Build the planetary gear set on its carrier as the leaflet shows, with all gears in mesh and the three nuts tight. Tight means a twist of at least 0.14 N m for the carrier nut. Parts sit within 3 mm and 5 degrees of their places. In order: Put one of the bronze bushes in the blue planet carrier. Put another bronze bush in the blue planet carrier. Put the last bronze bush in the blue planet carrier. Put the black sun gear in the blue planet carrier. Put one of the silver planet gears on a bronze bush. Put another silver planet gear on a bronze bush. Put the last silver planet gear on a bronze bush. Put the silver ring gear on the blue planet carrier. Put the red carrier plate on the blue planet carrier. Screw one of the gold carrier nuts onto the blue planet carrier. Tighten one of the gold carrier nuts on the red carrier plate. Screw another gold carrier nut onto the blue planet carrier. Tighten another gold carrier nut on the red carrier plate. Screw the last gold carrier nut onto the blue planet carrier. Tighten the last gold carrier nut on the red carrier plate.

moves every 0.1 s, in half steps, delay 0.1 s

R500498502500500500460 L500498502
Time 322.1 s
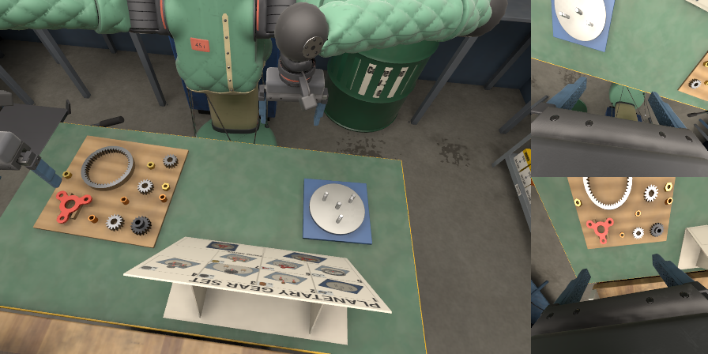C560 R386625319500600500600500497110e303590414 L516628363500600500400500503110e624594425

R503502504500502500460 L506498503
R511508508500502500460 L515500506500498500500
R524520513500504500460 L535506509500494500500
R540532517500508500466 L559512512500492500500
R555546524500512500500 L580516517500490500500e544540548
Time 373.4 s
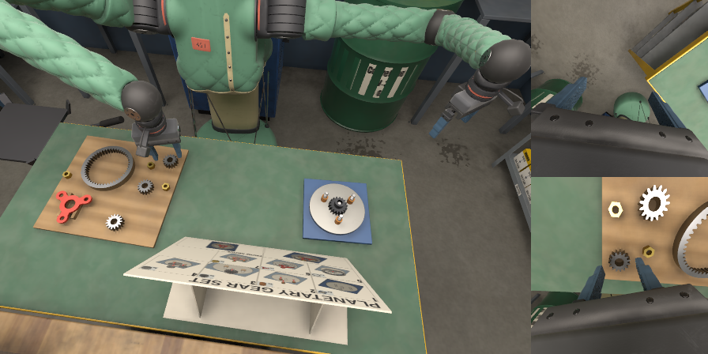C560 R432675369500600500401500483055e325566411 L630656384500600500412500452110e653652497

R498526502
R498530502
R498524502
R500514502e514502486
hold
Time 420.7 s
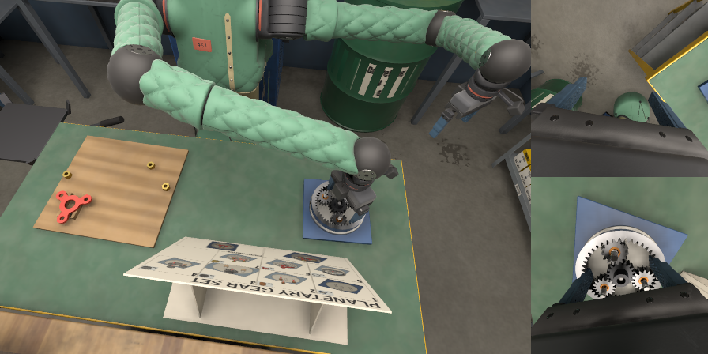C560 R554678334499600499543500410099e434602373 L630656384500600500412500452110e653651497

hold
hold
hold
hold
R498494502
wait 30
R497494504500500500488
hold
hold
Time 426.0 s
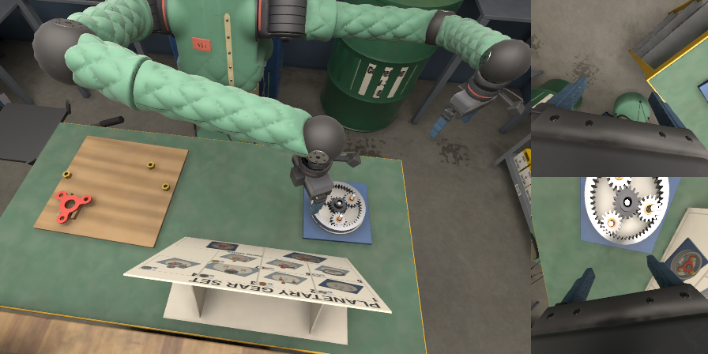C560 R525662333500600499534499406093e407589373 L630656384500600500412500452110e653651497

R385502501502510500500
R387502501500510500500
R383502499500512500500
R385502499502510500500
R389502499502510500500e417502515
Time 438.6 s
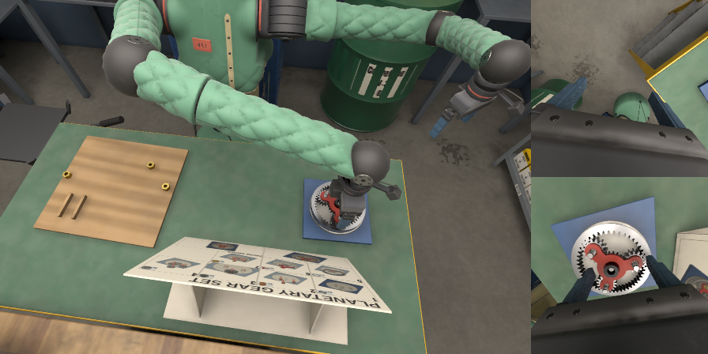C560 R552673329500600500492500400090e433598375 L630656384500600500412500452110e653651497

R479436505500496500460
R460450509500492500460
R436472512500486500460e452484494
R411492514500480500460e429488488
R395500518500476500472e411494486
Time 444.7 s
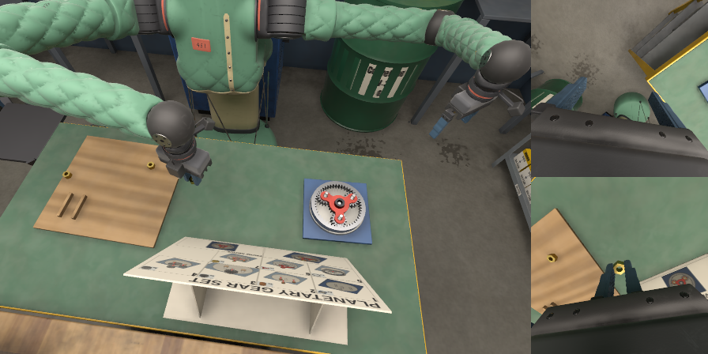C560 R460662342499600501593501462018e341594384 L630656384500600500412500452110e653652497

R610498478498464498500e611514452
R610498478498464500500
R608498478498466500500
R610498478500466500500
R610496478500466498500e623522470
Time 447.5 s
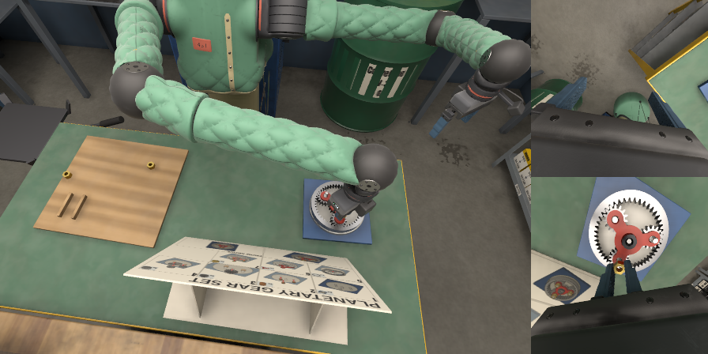C560 R551668323500600500583500556018e433611370 L630656384500600500412500452110e653651497

R498514502
R498512502
R498508502
R498502502
hold
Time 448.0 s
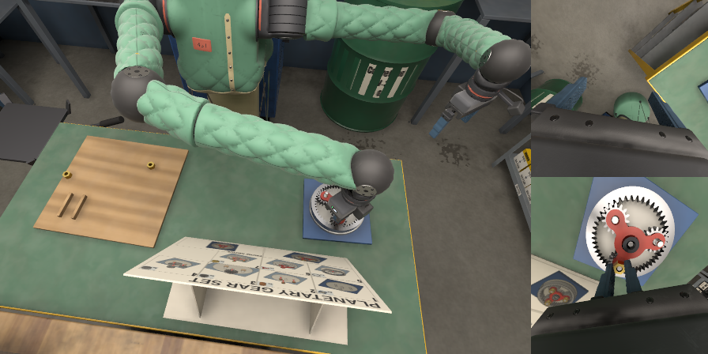C560 R551672323500600500583500556018e432613370 L630656384500600500412500452110e653651497

hold
R498500502500546500500
R498500502500592500500
R496500501498612500500
R496500501498614500500e519490509
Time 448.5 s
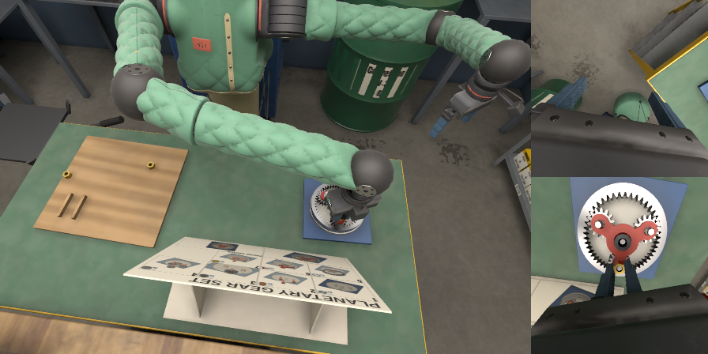C560 R551672323500600500598500518018e433612370 L630656384500600500412500452110e653651497

R496500501500616500500
R496500501500616500500
R496500501500616500500
R496500501500614500500e523486511
R496500501498616500500
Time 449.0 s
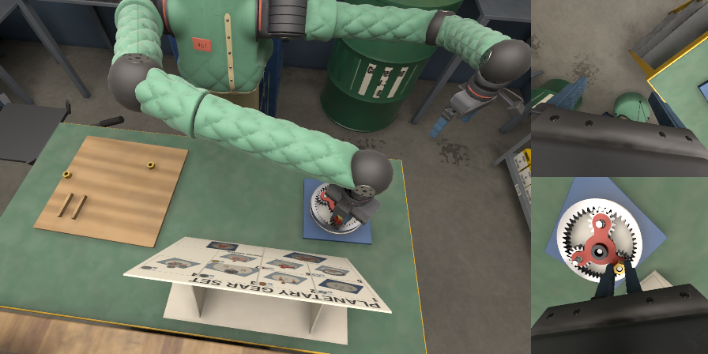C560 R551672323500600501566500425018e433607372 L630656384500600500412500452110e653651497

R496500501500616502500
R496500501500616502500
R498500502500614502500
R497500504500614502500e532488514
R497500504498614502500
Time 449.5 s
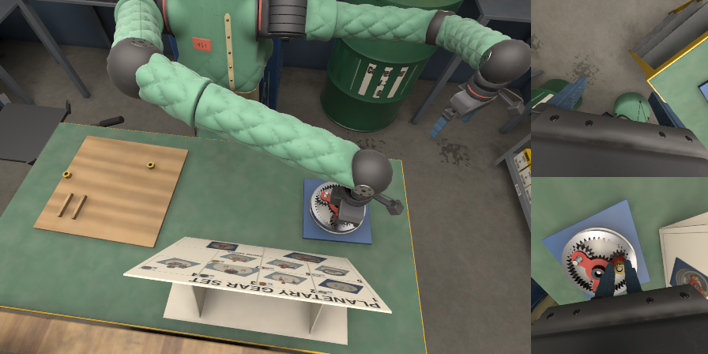C560 R551672323500600501468501405018e435600374 L630656384500600500412500452110e653651497

R497500504500616502500
R498500502500616502500
R498500502500616502500e538486519
R498500502500616500500
R498500502500614502500
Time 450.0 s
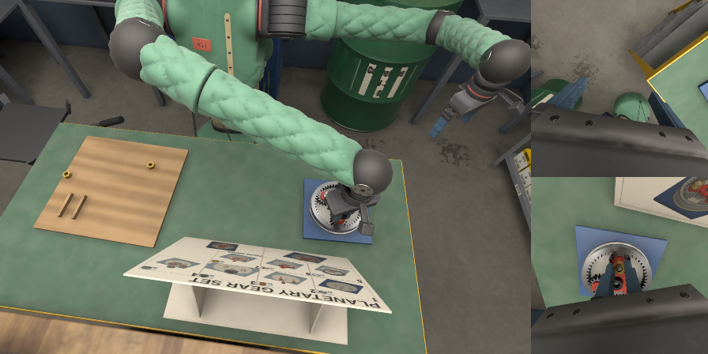C560 R551672323500600500402500479018e438592379 L630656384500600500412500452110e653651497

R498500502500616502500
R498500502500616500500e541486524
R498500502500614500500
R498500502500608502500
R498500502500602502500e527510506
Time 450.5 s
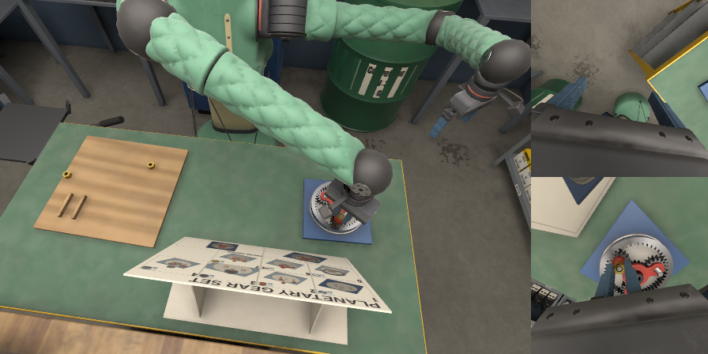C560 R551672323500600500433500574018e444584385 L630656384500600500412500452110e653651497

R498500502500598502500e520518499
R498500502500598500500e515524494
R498500502500582500500
R498500502500544500500
R498500502500514500500
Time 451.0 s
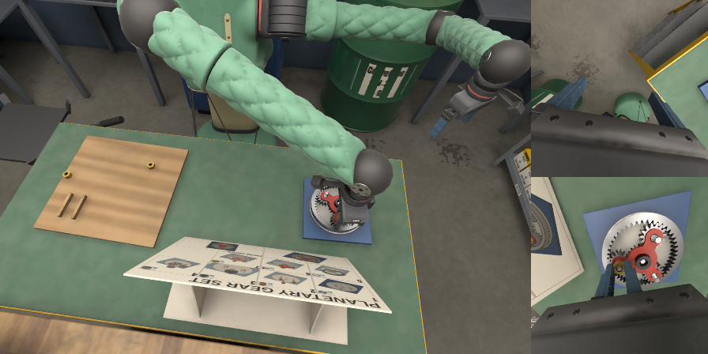C560 R551672323500600500507500600018e445582386 L630656384500600500412500452110e653651497

hold
hold
R498500502500500500510
hold
hold
hold
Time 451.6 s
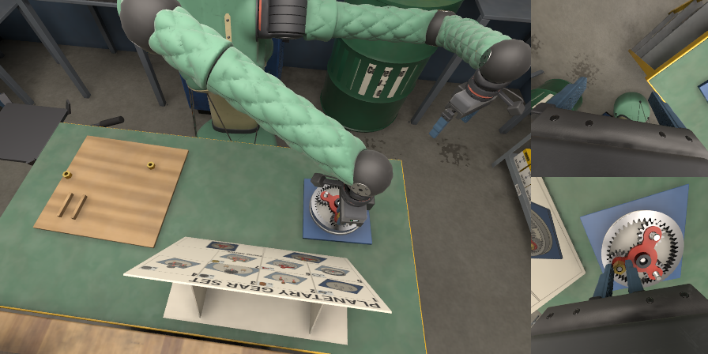C560 R551672323500600500510500600028e446581387 L630656384500600500412500452110e653651497

R497496504500478500500e501540478
R497494504500436500500e487560464
R496496501500406500500
R498498502500394500500
R499496504498390500500
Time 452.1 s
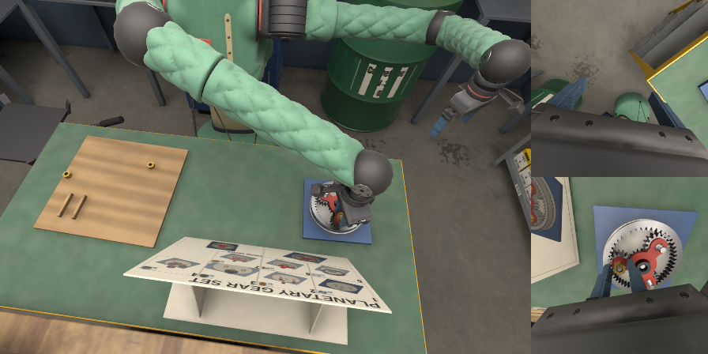C560 R551672323500600501470499595028e441587382 L630656384500600500412500452110e653651497

R497496504500390500500
R498496502500390500500
R498498502500388498500
R496496501500390498500
R496496501500390500500
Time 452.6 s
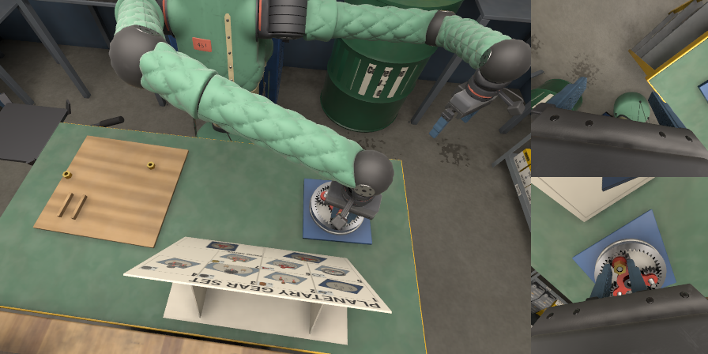C560 R551672323500600500403500526028e437596377 L630656384500600500412500452110e653651497

R497496504500388500500
R499498504500388500500
R498498502500390500500e515534494
R498498502500390500500
R498494502500392498500
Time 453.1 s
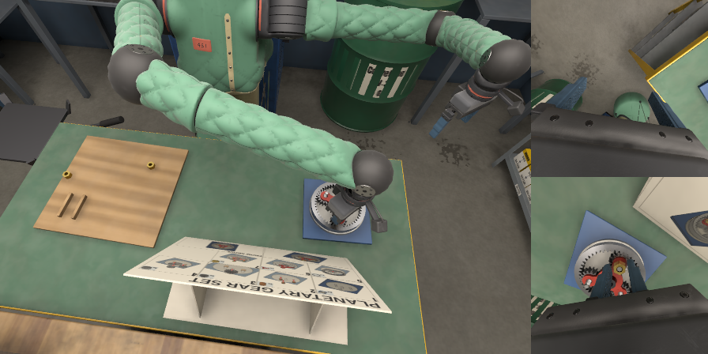C560 R551672323499600500427500432028e435603373 L630656384500600500412500452110e653651497

R498496502500390498500
R496498501500390500500
R498496502500388500500
R498496502500392500500
R497496504500392500500
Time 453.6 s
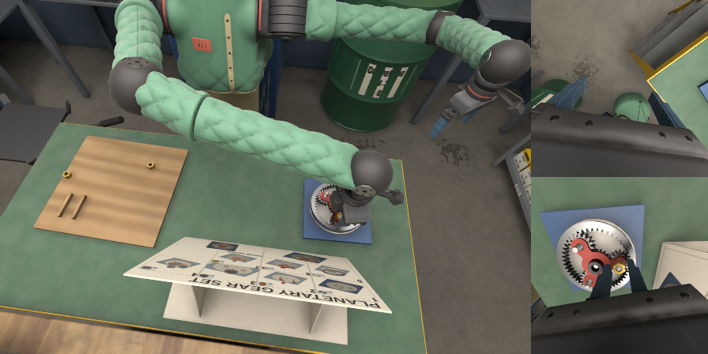C560 R551672323500600500519500402028e433609371 L630656384500600500412500452110e653651497

R497496504500390500500
R498496502500390498500e516526498
R498498502500392498500
R497496504500390500500
R499496504500390500500
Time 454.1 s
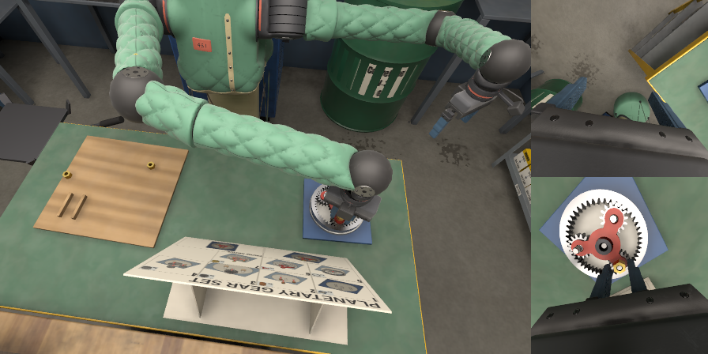C560 R551672322500600500593500463028e432613370 L630656384500600500412500452110e653651497

R500496502500390500500
R498498502500410500500
R498498502500450500500
hold
hold
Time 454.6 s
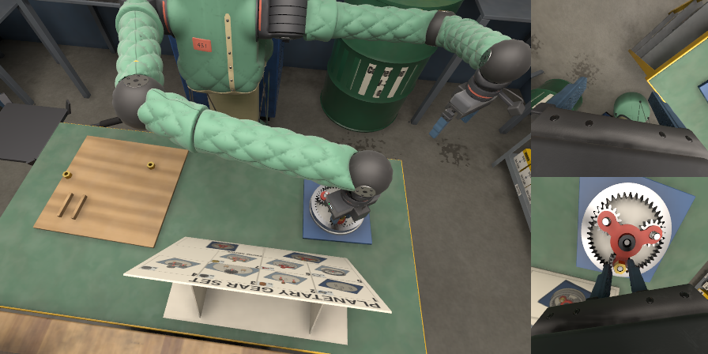C560 R551672322500600500591500541028e432617369 L630656384500600500412500452110e653651497

R497496504498502500472
hold
R498496502500500500500
hold
R498496502500520500500
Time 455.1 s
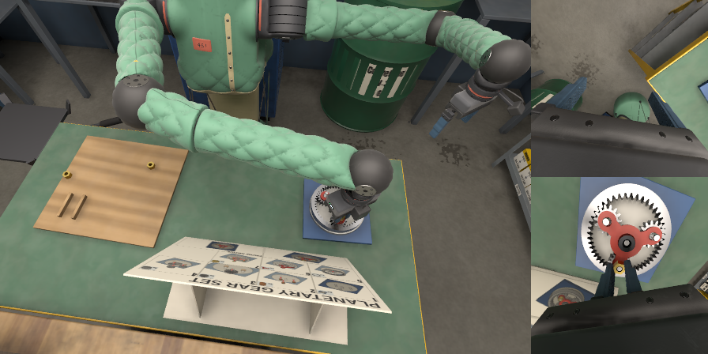C560 R551672323500600500591500542018e432617369 L630656384500600500412500452110e653651497

R498496502500562500500
R498496502500596500500
R498496502500608500500e521488509
R496496501500610500500
R496496501500612500500
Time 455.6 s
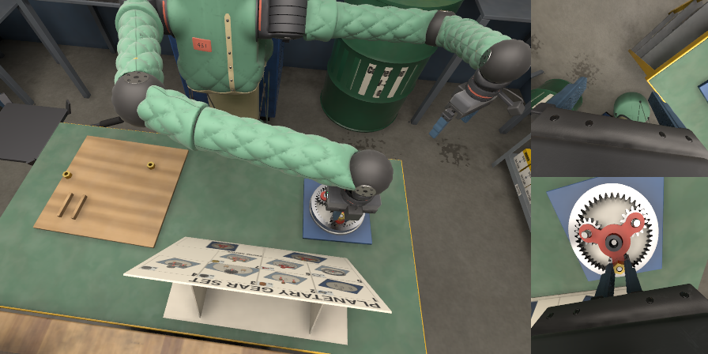C560 R551672323500600500599500485018e432615369 L630656384500600500412500452110e653651497

R496496501500612500500
R498496502500612500500
R498496502500610500500
R498496502500610500500
R498496502500612502500
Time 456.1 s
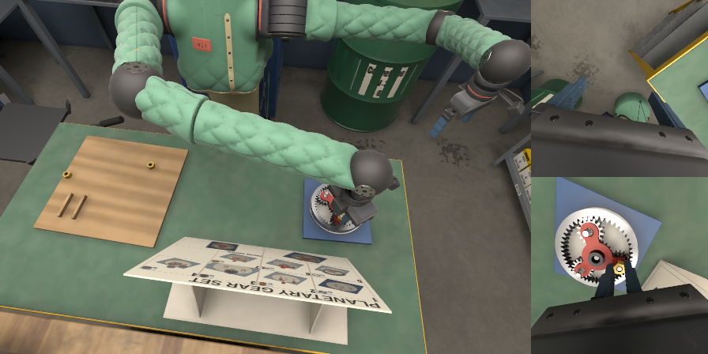C560 R551672323500600500540500408018e432610371 L630656384500600500412500452110e653651497

R498496502500612500500
R498496502500610500500e525488511
R496496501500608502500
R496496501500608502500
R498496502500612500500
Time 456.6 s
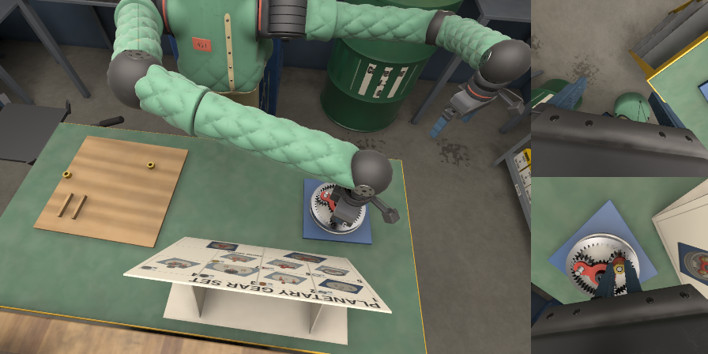C560 R551672323500600500444500417018e434604373 L630656384500600500412500452110e653651497

R498496502500610500500
R498496502500612502500
R498496502500610502500e532486516
R498496502500612500500
R496496501500612502500
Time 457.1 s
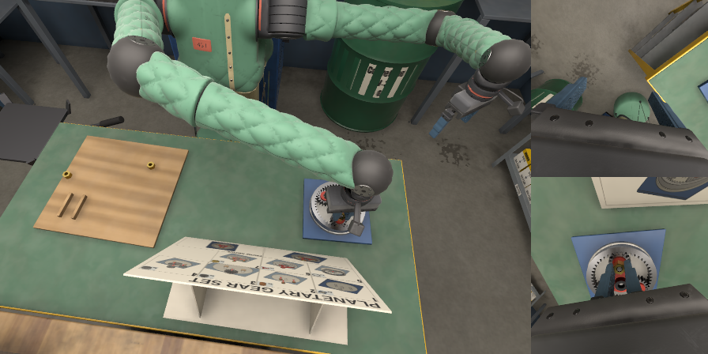C560 R551672323500600501400500503018e436598375 L630656384500600500412500452110e653651497

R496496501500610502500
R496496501500612502500
R496496501500610502500
R496496501500612502500e540484521
R496496501500610502500
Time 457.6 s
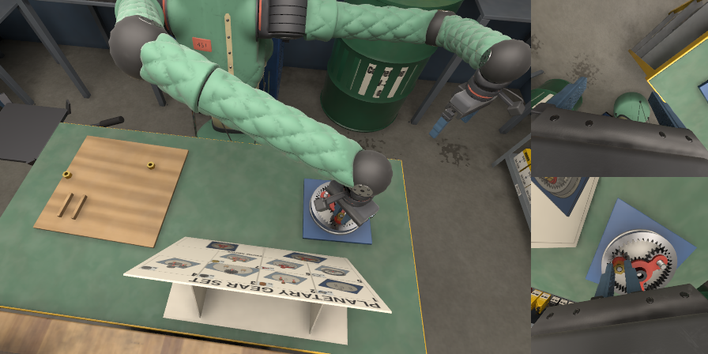C560 R551672323500600500450500587018e439590379 L630656384500600500412500452110e653651497

R498496502500590502500
R496496501500548502500
hold
R496496501500502500500
hold
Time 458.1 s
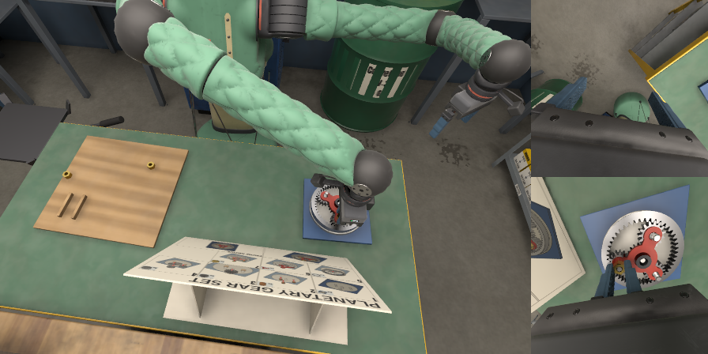C560 R551672323500600500509500600018e442585383 L630656384500600500412500452110e653651497

hold
R496496501500498500510
hold
hold
hold
R499496504500480500500
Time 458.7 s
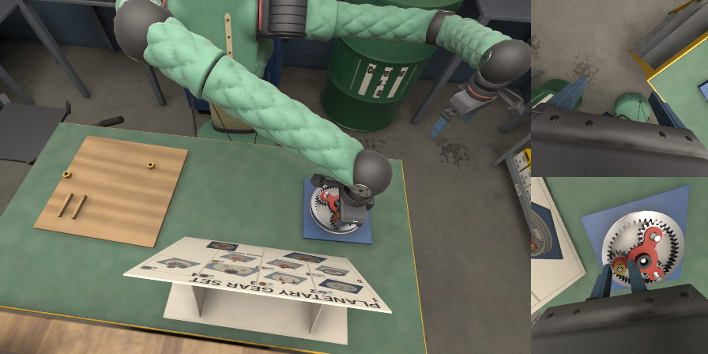C560 R551672322500600500509500600028e442585383 L630656384500600500412500452110e653651497

R499496504500438500500
R498498502500404500500
R496498501500390500500
R498498502498390500500
R497496504498390500500
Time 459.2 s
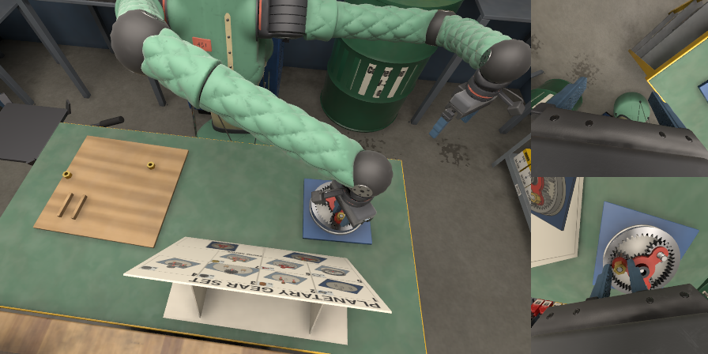C560 R551672323500600501452499588028e439590380 L630656384500600500412500452110e653651497

R499496504500388500500
R498496502500388500500
R498498502500390500500
R496498501500390500500e510540489
R498498502500392500500
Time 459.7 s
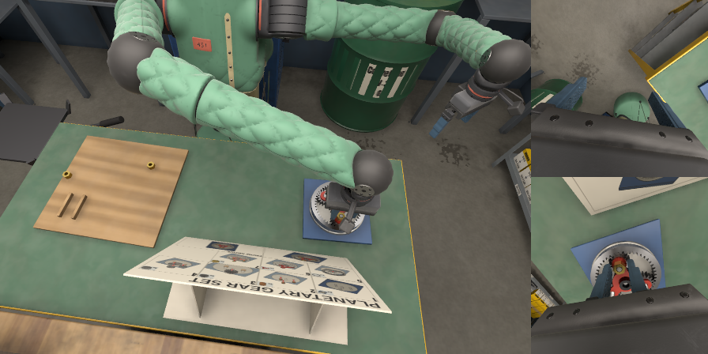C560 R551672323500600500400500505028e436598375 L630656384500600500412500452110e653651497

R499496504500390500500
R497496504500390500500
R498498502500390498500
R498496502500390498500
R498498502500390500500
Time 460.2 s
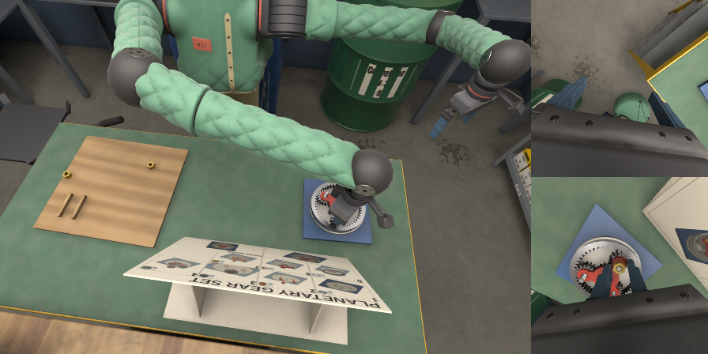C560 R551672323500600500442500419028e434604372 L630656384500600500412500452110e653651497

R498496502500390500500e518528498
R498498502500392500500
R498496502500392500500
R497496504500388500500
R498496502500390500500
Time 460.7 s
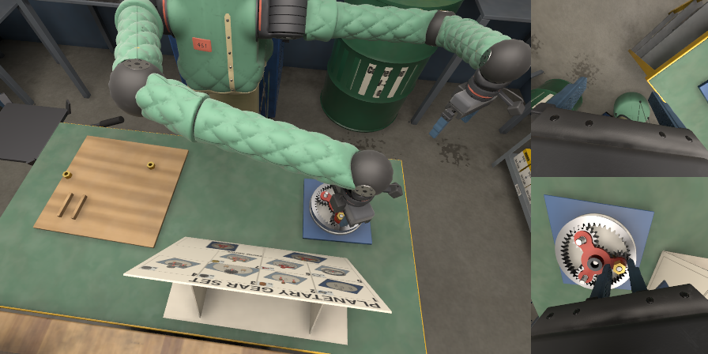C560 R551672323500600500537500407028e433610371 L630656384500600500412500452110e653651497

R498498502500390500500
R497498504500390500500
R497496504500390500500
R498496502500390500500
R500498502500390500500
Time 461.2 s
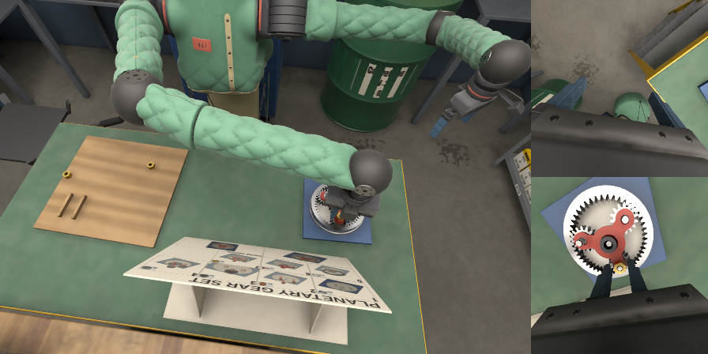C560 R551672323500600500598500482028e432615369 L630656384500600500412500452110e653651497

R500498502500410500500
R497496504500452500500
hold
hold
R500496502500500500472
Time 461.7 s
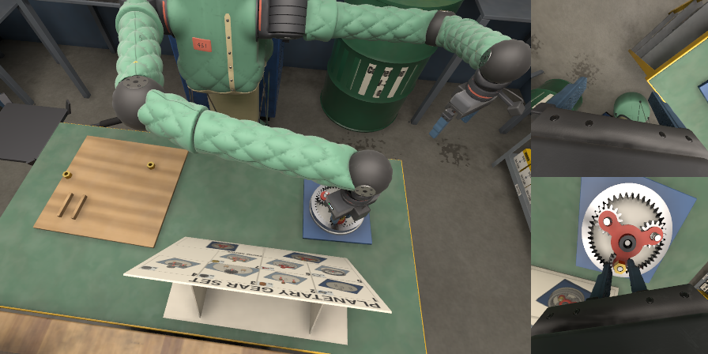C560 R551672323500600500591500542028e431618369 L630656384500600500412500452110e653651497

hold
hold
hold
hold
hold
R496498503500520500500
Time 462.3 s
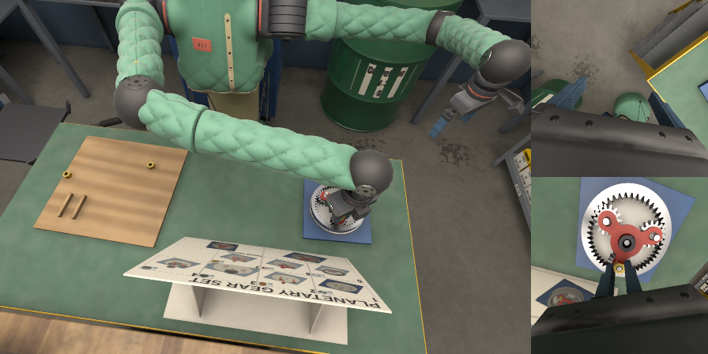C560 R551672323500600500591500542018e432618369 L630656384500600500412500452110e653651497

R496498503500562500500e522498505
R496498503500598500500
R497498504500610500500
R498498502500612500500
R498498502500612500500
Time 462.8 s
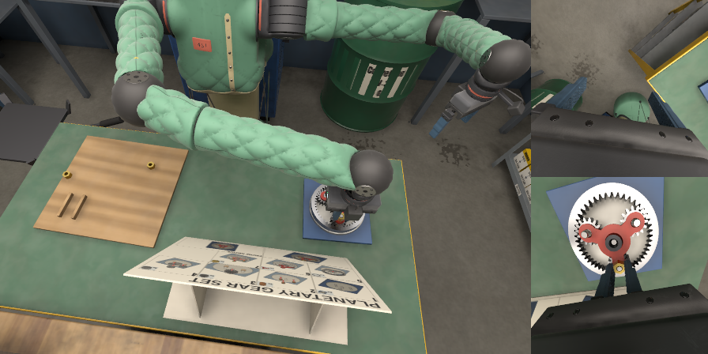C560 R551672323500600500599500485018e432615369 L630656384500600500412500452110e653651497

R498498502500612500500
R498498502500610500500e521490509
R498498502500610500500
R498498502500608500500
R498498502500612500500
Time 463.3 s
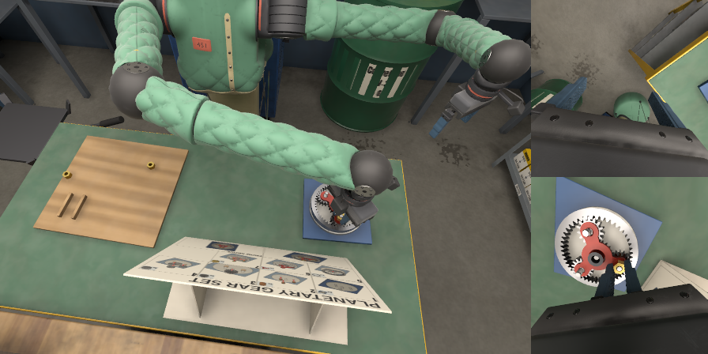C560 R551672323500600500540500408018e433610370 L630656384500600500412500452110e653651497

R498498502500610500500
R498498502500610502500
R498498502500610502500
R498498502500610500500e524484513
R498498502498612500500
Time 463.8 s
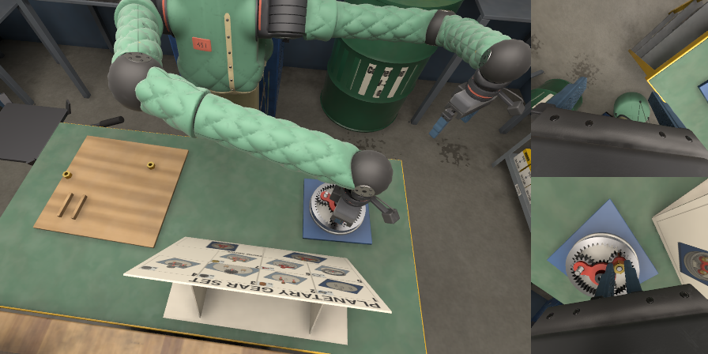C560 R551672323500600501444500417018e434605372 L630656384500600500412500452110e653651497

R498498502498612502500
R498498502500612502500
R498498502500612500500
R496498501500610500500
R496498501500612502500
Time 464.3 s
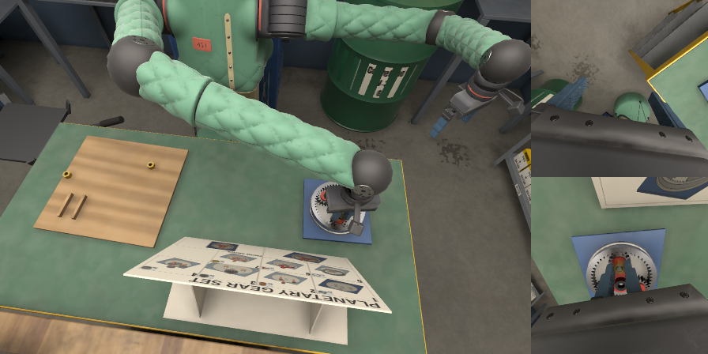C560 R551672323500600500400500503018e436598375 L630656384500600500412500452110e653651497

R496498501500612502500
R498498502500610502500
R496498501500608502500e538486519
R496498501500612502500
R496498501500612502500
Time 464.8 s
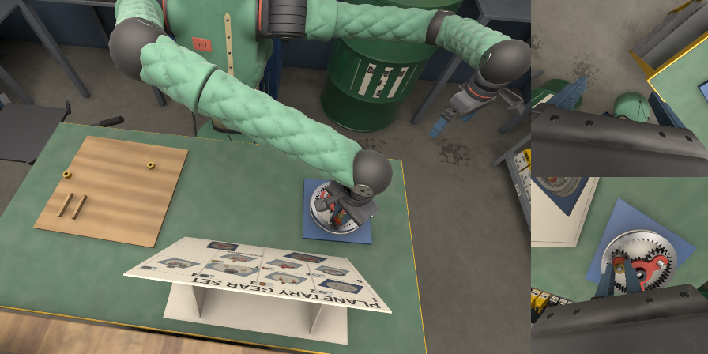C560 R551672323500600500450500586018e439591379 L630656384500600500412500452110e653651497

R496498501500590502500
R496498501500548502500
hold
R496498501500502500500
hold
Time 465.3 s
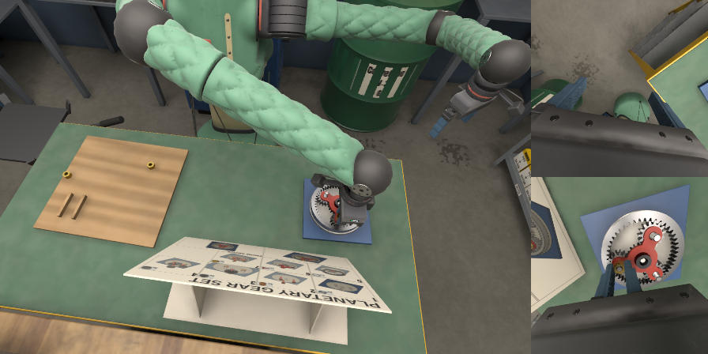C560 R551672323500600500509500600018e442586383 L630656384500600500412500452110e653651497

hold
R496498501500498500510
hold
hold
hold
R497496504500480500500
